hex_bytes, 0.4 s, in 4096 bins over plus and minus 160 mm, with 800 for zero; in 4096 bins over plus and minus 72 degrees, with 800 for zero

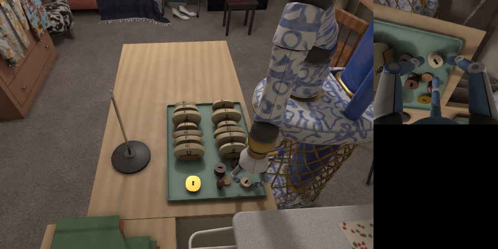R 204 749 420, 0 100 0, -26 0 -97, 53, tips 0 -35 147, 30 17 147, -30 17 147. Base. Camera 803, 0 75 66, 100 0 0

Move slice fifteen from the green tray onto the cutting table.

8018069498008008009FF800800800800800800800800800800800800
